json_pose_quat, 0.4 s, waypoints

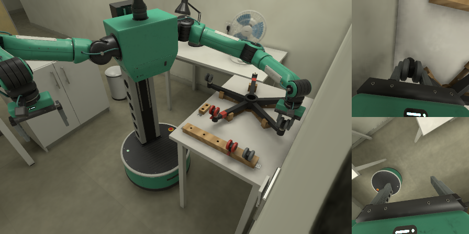R 423 -557 344, 0 0 -100, 0 -100 0, 110. L 748 342 107, 1 -1 -100, -95 -30 0, 41. Base. Camera 1083 -469 820, -64 40 -66, 56 83 -4
{"right": {"position": [0.423, -0.557, 0.344], "rotation": [0.001, -1.000, 0.000, 0.001], "gripper": 0.110}, "left": {"position": [0.748, 0.342, 0.107], "rotation": [0.002, 0.807, -0.590, 0.004], "gripper": 0.041}, "base": [0.000, 0.000, 0.000]}

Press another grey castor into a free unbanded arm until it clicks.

{"right": {"position": [0.422, -0.558, 0.344]}, "left": {"position": [0.747, 0.341, 0.088], "rotation": [-0.002, 0.808, -0.590, 0.002], "gripper": 0.029}}
